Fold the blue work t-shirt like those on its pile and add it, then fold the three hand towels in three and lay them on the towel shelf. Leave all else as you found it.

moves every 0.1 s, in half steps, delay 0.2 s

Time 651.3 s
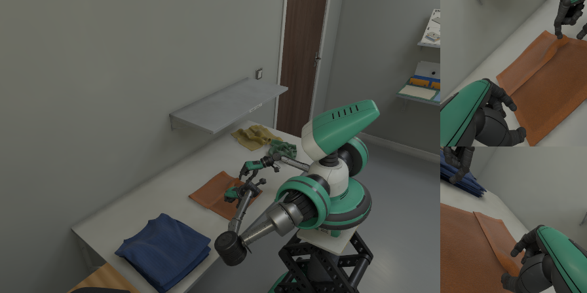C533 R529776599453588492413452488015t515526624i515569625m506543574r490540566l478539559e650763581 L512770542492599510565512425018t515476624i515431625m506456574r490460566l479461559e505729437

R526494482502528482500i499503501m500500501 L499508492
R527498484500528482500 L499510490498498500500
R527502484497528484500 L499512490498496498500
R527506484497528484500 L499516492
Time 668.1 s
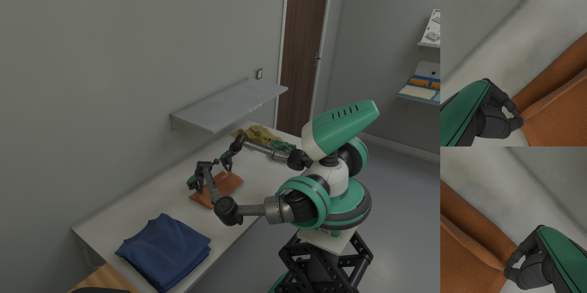C533 R504778625515598491416518552000t515535625i517551625m506545563r490543556l478542551e598739591 L465778575513598487571482432000t517459625i518444626m506455562r490457556l478458551e504726482

R487522511500500498500 L485522511
R487518509 L487518511498500498500
R491516509500500498500 L489516509
R494508505 L494508505
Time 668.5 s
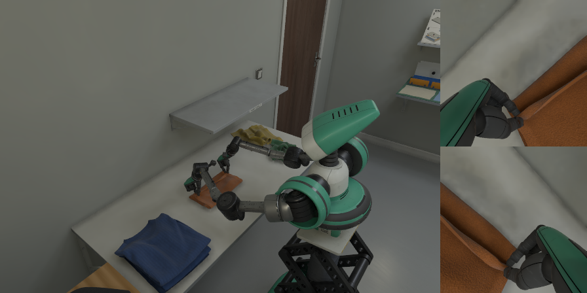C533 R501783628517598490417520552000t515535625i517551625m506545563r490543556l478542551e592734589 L462783578515598486571480432000t517459625i518444626m506455562r490457556l478458551e506726489

hold
hold
L500500500
R500500500
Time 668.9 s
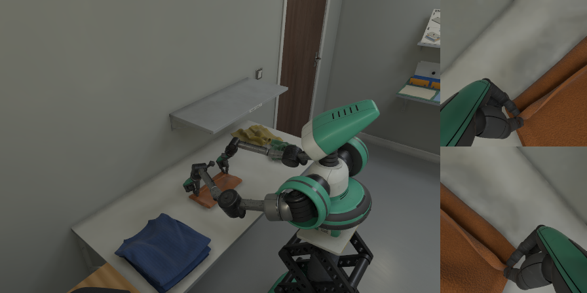C533 R500785629518598489417521552000t515535625i517551625m506545563r490543556l478542551e590732588 L461785578515598485571479432000t517459625i518444626m506455562r490457556l478458551e508726493

hold
R498500500t502517493i502487494m500500502r500499502l500499501 Lt500485494i501513494m500501503r500501502l500501501
R498498500500500502500t501500498i500506499m500499507r500499504l501499502 L498498502500500502500t499504498i499497498m500502507r500502507l501502505
R496498502t500489499i498519500m500500508r500497507l501498507 L496498504502500502500t498517500i498486500m500501507r500502506l500501505
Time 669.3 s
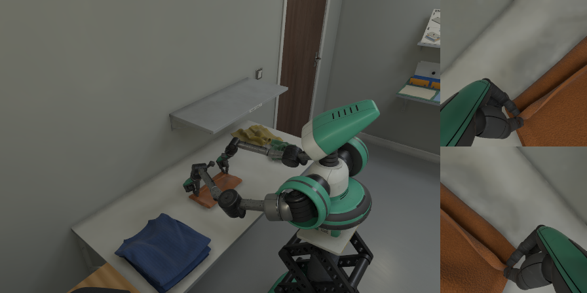C533 R500785629518598490417521552000t515535625i517551625m506545563r490543556l478542551e590732588 L461785579515598485571479432000t517459625i518444626m506455562r490457556l478458551e508726493

R496498504502500502500t500486500i498521500m500499505r500498508 L496498504502500502500t498519499i498485500m500500505l501502507
R494498505502500504500m500500502l500499505 L496498504502500502500t499516500i498487501m500500502r500500502
R494498503502500504500t500495500i500506500m500500502r500500502 L494498505502500504500t500506500i499495500m500500502r500500502
R494498505502500504500r500500501l500500501 L494498505504500504500i500499500m500500502r500500502
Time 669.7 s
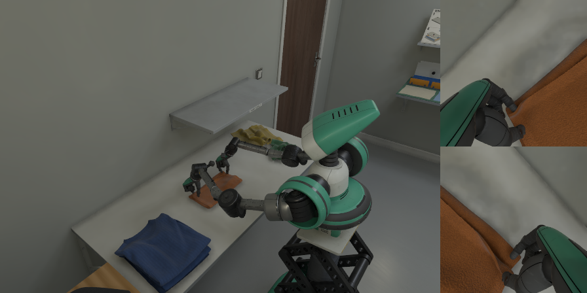C533 R499784630517598490417519552017t515525624i515569625m506544570r490540564l479540558e589731588 L460785579514598486571480432016t515475624i516431625m506456570r490460562l479461558e508725493

R494498505502500504500i500499500m500500502r500500501 L494498505i500501500m500500502r500500502
R494498505m500500502 L494498503502500504500m500500502r500500502
R494498503502500504500m500500502 L496498504502500504500m500500502
R496498502t500503500i500498500 L496500502
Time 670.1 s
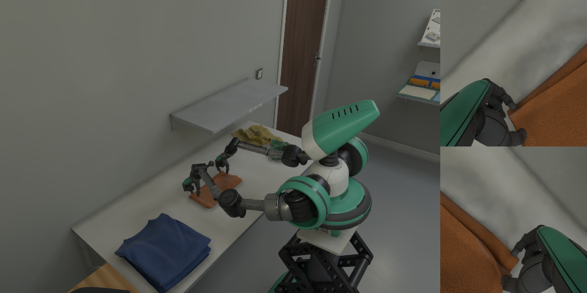C533 R498784631514599492416516552021t515522624i515572625m506544572r490540566l478540559e589731588 L459784581512599489571483432021t515478624i515428625m506457572r490460565l479461559e508725493

R498500502t501508499i501493499m500500499r500500498l501500499 L498500502502500502500
Rt500499500i500499500m500500501r500500501l500499501
Ri500502500m500500501r500500501
Rr500500501l500500501
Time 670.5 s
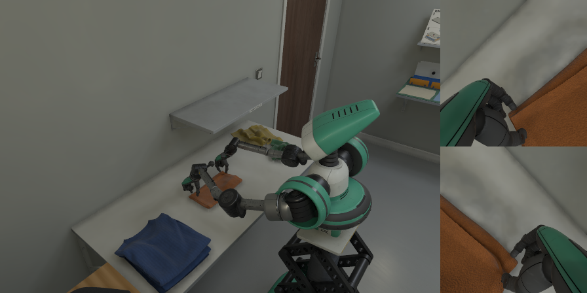C533 R497784631513599493416515552014t515527624i516568625m506544573r490540565l479540559e589731588 L458784581510599490572486432021t515478624i515428625m506457574r490460566l479461559e508726493

L500498500
hold
R500500500500500502500
R496498502 L496498504
R493498507502500504500 L491498507502500504500
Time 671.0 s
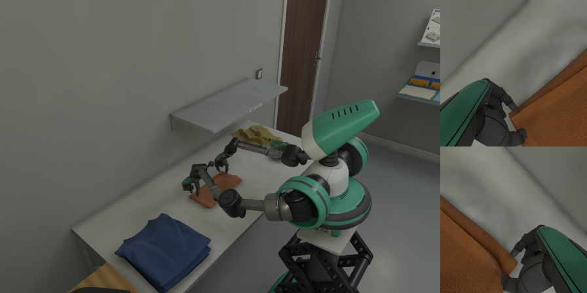C533 R497784631512599493416514552021t515522624i515572625m506544574r490540566l479539560e589731588 L458784581510599490572486432021t515478624i515428625m506457574r490460566l479461559e508726493

R487496511505500506500 L487498511505500506500
R489498511505500508500 L487498511507500505500
R487494511505500508500 L487494511507500507500
R491494511505500508500 L489492509507500507500
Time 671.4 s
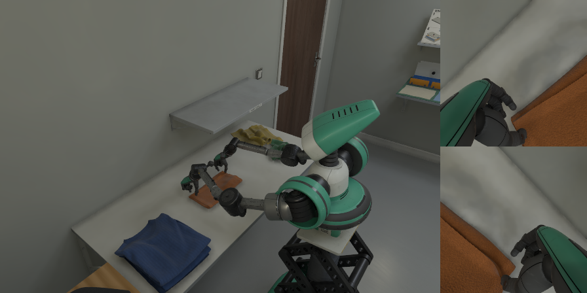C533 R495784633509599495416511553021t515522624i515572625m506544574r490540566l479539560e588730588 L456784583508599492572489431021t515478624i515428625m506457574r490460566l479461559e509725495

R493490507507500509500 L491490507507500507500
R496490504507500509500 L494488505509500507500
R498488502505500508500 L498486502507500507500
R498482500505500508500 L502484500507500505500
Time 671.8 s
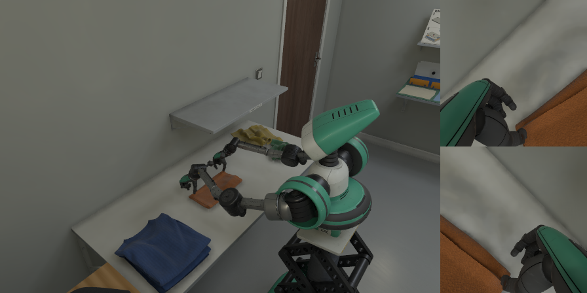C533 R493782635503600499415503553021t515522624i515572625m506544574r490540566l479539560e589730588 L453782585503600497572496431021t515478624i515428625m506457574r490460566l479461559e509725495

R500482500505500508500 L502484498505500506500
R502486500 L500486498504500504500
L500492500502500502500
R500496500 L500496500
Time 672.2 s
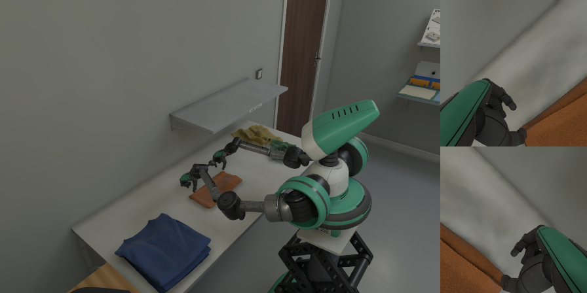C533 R492779635498600502415497553021t515522624i515572625m506544574r490540566l479539560e592734589 L453779585498600501572502431021t515478624i515428625m506457574r490460566l479461559e507726491

hold
hold
R509496491500500502500t500496500i499504500 L511494491502500502500t500503500i500497500
R520490482502500504500t500494500i499506500 L523490484t500506500i500494500
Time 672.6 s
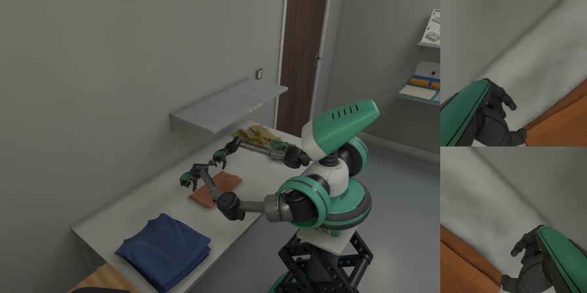C533 R492779635498600502415497553021t515522624i515572625m506544574r490540566l479539560e592734589 L453779585498600502572503431021t515478624i515428625m506457574r490460566l479461559e507726490

R532488475502500504500i500505500 L534488475502500502500t500505500e484506451
R535486469502500504500 L542488472502500504500e483506445
R541490464502500504500 L545490466502500504500
R545492462502500504500 L549494466504500502500
